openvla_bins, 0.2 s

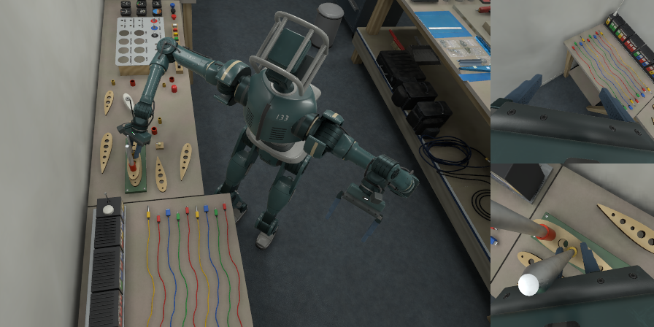R -484 -44 1505, -35 80 49, -82 -52 26, 32. L 304 189 1052, -46 85 25, -82 -52 26, 110. Base. Camera 1357, 11 -57 -81

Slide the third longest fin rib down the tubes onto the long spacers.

129 126 126 128 128 129 74 128 128 128 128 128 128 255 128 128 128
